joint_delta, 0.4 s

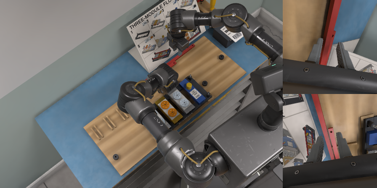R joints 97 0 -118 55 -71 22 52, 641 -102 128, 0 0 -100, -100 -8 0, 29. L joints 85 7 -116 91 -62 -45 87, 620 85 50, 64 5 -76, 76 5 65, 32. Torso joints 771. Base. Camera -57 468 1499, 40 -18 -90, -57 -82 -9

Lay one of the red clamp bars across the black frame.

R436439471418536496502500 L549549541557448577507497 B500500500
